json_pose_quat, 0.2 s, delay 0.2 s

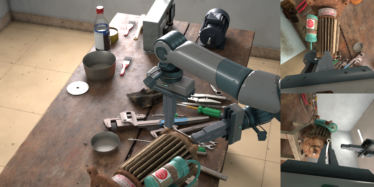R 555 -128 275, 100 2 0, 0 -2 100, 9. L 645 -141 375, 0 0 -100, 48 -88 0, 0. Camera 1167 724 1284, -35 -70 -62, -89 46 -2
{"right": {"position": [0.555, -0.128, 0.275], "rotation": [0.489, 0.499, 0.502, 0.509], "gripper": 0.009}, "left": {"position": [0.645, -0.141, 0.375], "rotation": [0.001, -0.969, -0.246, -0.001], "gripper": 0.000}}

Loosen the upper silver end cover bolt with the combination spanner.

{"right": {"position": [0.553, -0.122, 0.282], "rotation": [0.459, 0.530, 0.487, 0.521], "gripper": 0.000}, "left": {"position": [0.646, -0.141, 0.374]}}
